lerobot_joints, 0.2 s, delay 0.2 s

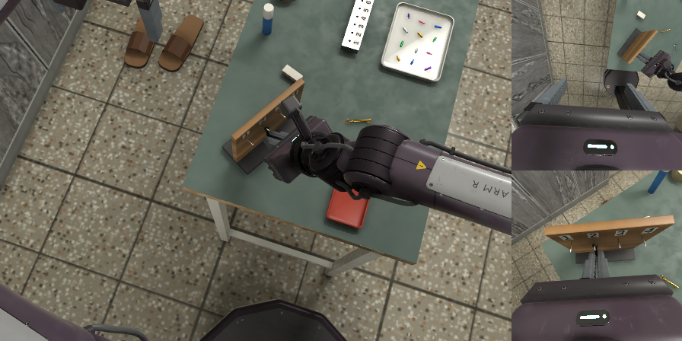R joints 89 1 -112 86 -34 -14 -70, 485 199 87, 29 52 -81, 87 -49 0, 4. L joints -15 144 15 87 -84 52 106, 457 412 410, 0 0 -100, 0 -100 0, 110. Torso joints 786. Camera 192 151 925, 26 7 -96, 31 -95 2
{"right_j1.pos": 88.9, "right_j2.pos": 1.5, "right_j3.pos": -111.5, "right_j4.pos": 85.9, "right_j5.pos": -34.4, "right_j6.pos": -13.8, "right_j7.pos": -69.8, "right_grip.pos": 4, "left_j1.pos": -15.0, "left_j2.pos": 144.5, "left_j3.pos": 15.4, "left_j4.pos": 87.4, "left_j5.pos": -83.8, "left_j6.pos": 52.1, "left_j7.pos": 105.8, "left_grip.pos": 100, "t1.pos": 785.9}

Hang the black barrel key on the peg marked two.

{"right_j1.pos": 88.8, "right_j2.pos": 1.2, "right_j3.pos": -111.5, "right_j4.pos": 85.4, "right_j5.pos": -34.4, "right_j6.pos": -13.6, "right_j7.pos": -69.9, "right_grip.pos": 18, "left_j1.pos": -15.0, "left_j2.pos": 144.5, "left_j3.pos": 15.4, "left_j4.pos": 87.4, "left_j5.pos": -83.8, "left_j6.pos": 52.1, "left_j7.pos": 105.8, "left_grip.pos": 100, "t1.pos": 785.9}
